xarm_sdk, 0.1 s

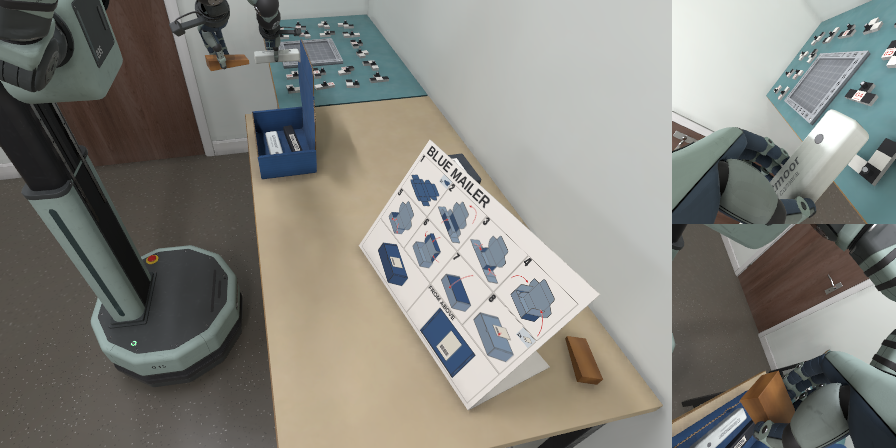R 369 -20 1122, 16 4 -99, -36 93 -2, 30, tips 13 17 104, 17 60 105, 4 59 105, -11 59 103. L 498 438 941, 0 14 -99, 2 -99 -14, 31, tips 13 -16 105, 18 -60 105, 3 -60 105, -10 -60 102. Base. Camera 493 -951 1511, 11 69 -71, 99 -15 1
right.set_servo_cartesian([369.3, -19.7, 1122.2, -179.0, 9.2, -158.5])
right.set_gripper_position(313)
right.move_thumb(12.8, 17.3, 104.2)
right.move_index(16.6, 59.7, 105.3)
right.move_middle(3.5, 59.5, 105.5)
right.move_ring(-11.0, 58.8, 102.5)
left.set_servo_cartesian([498.2, 437.7, 940.5, -171.9, -0.2, 1.2])
left.set_gripper_position(325)
left.move_thumb(12.9, -16.5, 104.6)
left.move_index(18.2, -60.0, 105.4)
left.move_middle(3.2, -59.8, 104.9)
left.move_ring(-10.2, -59.7, 101.9)
base.move(0.0, 0.0, 0.0)

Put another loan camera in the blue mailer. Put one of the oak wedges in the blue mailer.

right.set_servo_cartesian([369.7, -19.9, 1122.1, -179.0, 9.1, -158.5])
right.set_gripper_position(156)
right.move_thumb(13.6, 53.8, 88.3)
right.move_index(16.7, 37.1, 97.5)
right.move_middle(4.1, 47.0, 101.3)
right.move_ring(-10.1, 53.5, 101.1)
left.set_servo_cartesian([499.0, 437.5, 940.5, -171.9, -0.1, 1.3])
left.set_gripper_position(171)
left.move_thumb(15.2, -53.4, 89.4)
left.move_index(16.5, -36.5, 97.2)
left.move_middle(3.5, -48.8, 101.1)
left.move_ring(-10.4, -54.7, 100.9)
base.move(-39.8, 0.0, 1.5)
